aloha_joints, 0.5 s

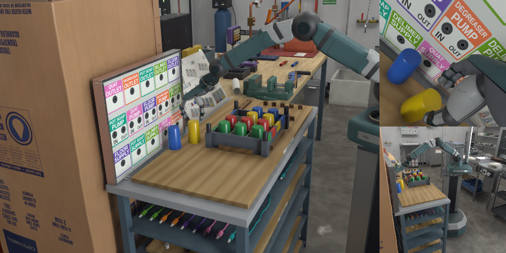R joints 70 50 73 21 0, 322 -665 132, 0 0 -100, 34 -94 0, 57, tips 15 11 125, 24 83 125, 7 83 126. Torso joints 704. Base. Camera 1341 450 689, -62 -69 -37, -73 68 -5
[1.217, 0.864, 1.272, 0.361, 0.004, 0.59, 0.015, 0.011, 0.125, 0.024, 0.083, 0.125, 0.007, 0.083, 0.126, 0.704, 0.000, 0.000, 0.000]

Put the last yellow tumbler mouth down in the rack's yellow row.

[1.217, 0.895, 1.278, 0.322, 0.004, 0.60, 0.015, 0.011, 0.125, 0.024, 0.083, 0.125, 0.007, 0.083, 0.126, 0.704, 0.000, 0.000, 0.000]
